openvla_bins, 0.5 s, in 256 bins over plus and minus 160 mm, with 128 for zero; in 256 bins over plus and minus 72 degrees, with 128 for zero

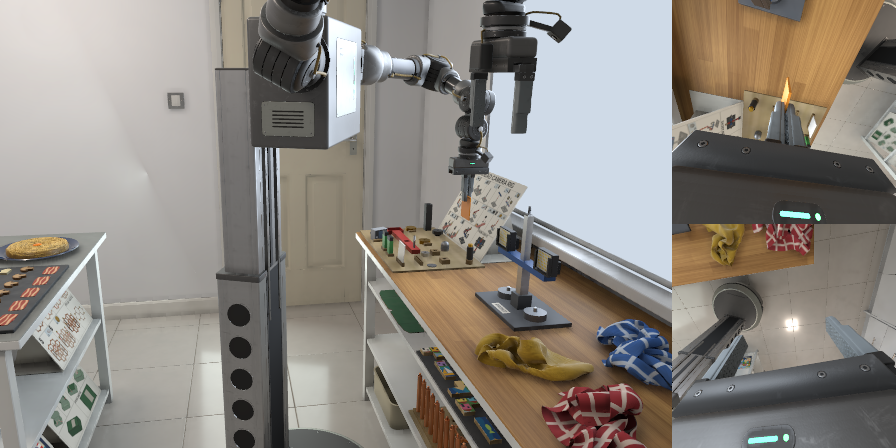R 246 -156 860, 0 97 26, 26 25 -93, 110. L 396 -81 1702, -1 97 26, -98 4 -17, 2. Base. Camera 629, 0 -97 -26

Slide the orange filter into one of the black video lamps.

128 128 128 128 128 128 255 175 130 65 128 128 128 0 128 128 128
